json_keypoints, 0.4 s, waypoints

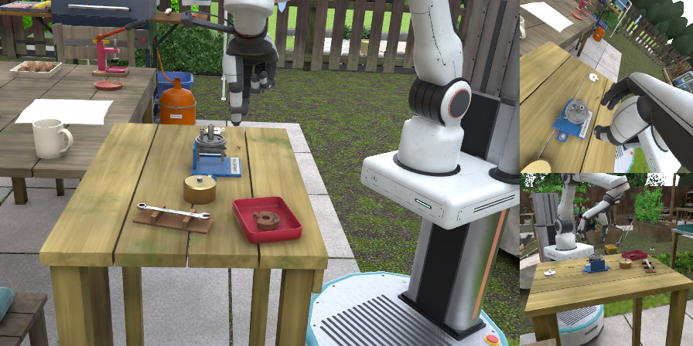R 558 -140 142, -1 -1 -100, -58 -81 1, 54, tips 21 29 177, 34 104 178, 9 104 178, -14 57 94, -30 55 84. Base. Camera 1139 784 477, -53 -75 -40, -83 55 6
{"arm": {"points": [558.8, -138.3, 261.8, 579.5, -109.6, 141.3, 536.3, -169.8, 142.3], "thumb": [21.2, 28.6, 176.7], "index": [33.9, 104.1, 178.1], "middle": [9.2, 104.1, 178.2], "ring": [-13.8, 56.9, 93.6], "little": [-29.9, 55.2, 84.5]}, "base": [0.0, 0.0, 0.000]}

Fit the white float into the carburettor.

{"arm": {"points": [514.9, -266.5, 230.0, 530.9, -236.2, 109.2, 496.4, -301.8, 110.9], "thumb": [21.3, 27.9, 176.7], "index": [33.8, 104.2, 178.1], "middle": [9.1, 104.1, 178.2], "ring": [-13.9, 57.0, 93.3], "little": [-29.6, 55.1, 84.5]}, "base": [0.0, -0.1, 0.000]}
